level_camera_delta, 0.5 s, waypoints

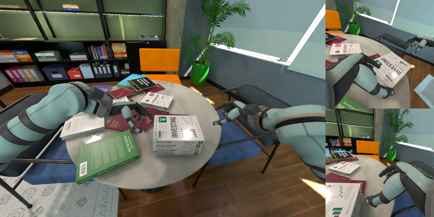R 201 264 308, -58 73 35, 38 -14 91, 41, tips 13 2 104, 13 76 106, 5 37 63. L -50 264 262, 73 56 -39, -39 -14 -91, 41, tips 13 -3 104, 12 -76 105, 5 -37 62. Base. Head -4 15. Camera 1160, 2 61 79, 100 -3 0

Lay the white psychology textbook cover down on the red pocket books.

R498500501500500500501t500500500m500500500 L498501501500500500501t501500500i501500500m500500500 B593593360 E501500
